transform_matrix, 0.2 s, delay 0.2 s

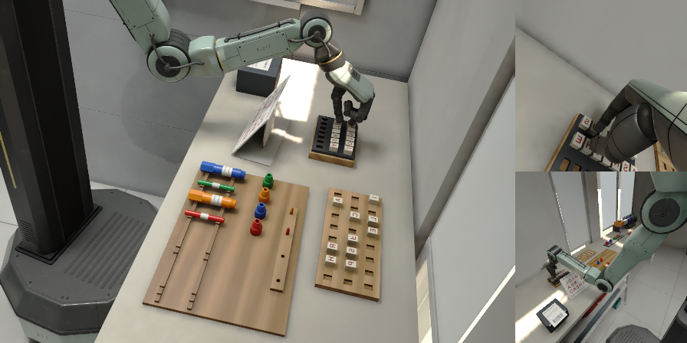R 676 227 64, -1 0 -100, 99 12 -1, 2, tips 19 41 149, 21 71 151, 8 52 89, -13 48 79. Base. Camera 767 -869 805, -20 72 -67, 93 36 11
matrix: -0.119 0.993 -0.007 0.676 0.993 0.119 0.000 0.227 0.001 -0.007 -1.000 0.064; gripper: 0.002; thumb: 0.019 0.041 0.149; index: 0.021 0.071 0.151; middle: 0.008 0.052 0.089; ring: -0.013 0.048 0.079
base: 0.000 0.000 0.000

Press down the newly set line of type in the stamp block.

matrix: -0.119 0.987 0.104 0.678 0.993 0.118 0.016 0.207 0.004 0.105 -0.994 0.064; gripper: 0.003; thumb: 0.019 0.040 0.149; index: 0.021 0.072 0.151; middle: 0.007 0.052 0.090
